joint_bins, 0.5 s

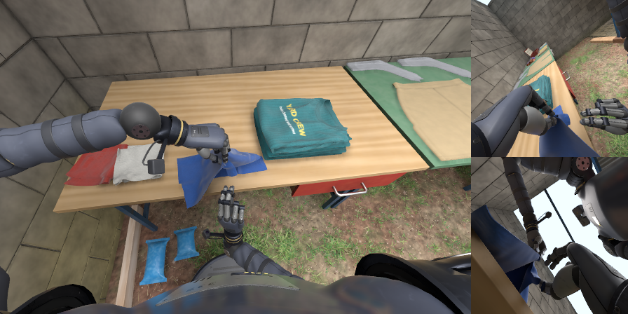R joints -7 -1 -44 66 13 99 -60, 355 -10 860, 86 -21 47, -41 26 87, 30, tips 15 24 125, 23 69 125, 6 69 125, -10 40 66, -21 39 60. L joints 78 47 -87 123 89 -38 -11, 403 5 958, 3 -26 -97, -12 96 -26, 0, tips 14 -38 125, 17 -51 126, 7 -45 63, -10 -43 56, -22 -42 51. Torso joints 670. Base. Head -5 55. Camera 122 -6 1371, 57 -5 -82, -9 -100 0

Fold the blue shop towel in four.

139 132 123 134 136 120 114 80 128 128 128 128 128 128 128 128 128 128 128 128 128 128 128 129 128 128 130 127 128 131 0 128 128 128 128 128 128 128 128 128 128 128 128 128 128 128 128 128 128 128 128 128
